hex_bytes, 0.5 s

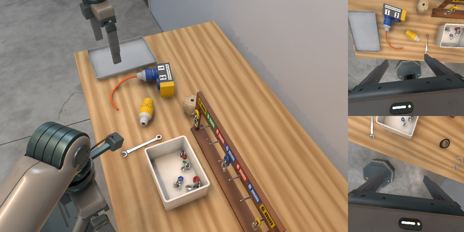R -169 607 205, 0 100 0, 55 0 -84, 128. L -213 555 706, 0 100 0, 55 0 -84, 128. Camera 900, 0 79 61, 100 0 0

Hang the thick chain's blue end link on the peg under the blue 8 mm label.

8088088FE800800800000809808903800800800000
